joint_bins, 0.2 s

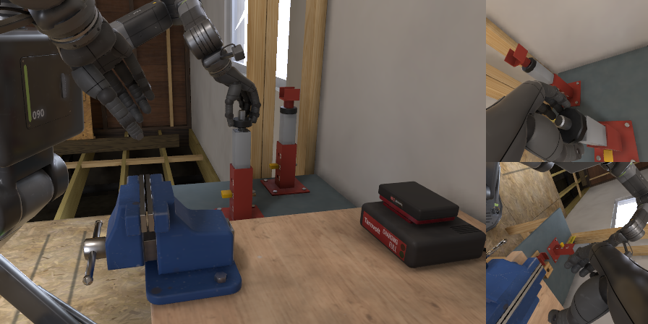R joints 105 77 -75 109 133 -81 -90, 389 -269 379, 46 21 -86, -47 88 -4, 68, tips 15 6 124, 21 88 125, 4 88 125, -13 89 122, -27 89 109. L joints 131 39 -123 118 -100 89 -57, 461 223 281, 1 -2 -100, -64 -77 1, 57, tips 15 -12 125, 21 -85 126, 4 -84 126, -12 -79 122, -27 -93 108. Torso joints 257. Base. Camera 613 -753 501, -14 94 -32, 99 15 2

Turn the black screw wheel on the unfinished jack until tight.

128 128 128 128 128 128 128 180 128 128 128 128 128 128 128 128 128 128 128 128 128 128 128 131 124 122 131 123 129 133 207 128 132 128 128 124 128 128 124 128 128 123 128 127 125 126 128 128 128 128
